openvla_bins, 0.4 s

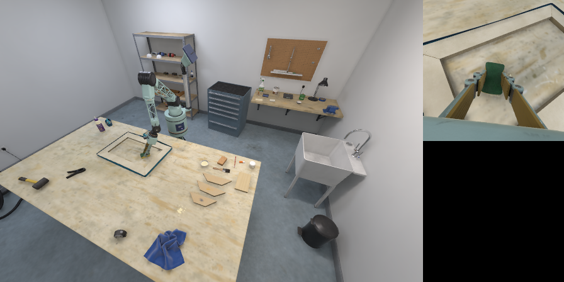R -735 135 1688, -48 80 35, -49 -58 66, 46. Base. Camera 2171, 0 -75 -66

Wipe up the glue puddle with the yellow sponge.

128 132 130 128 128 128 65 128 128 128
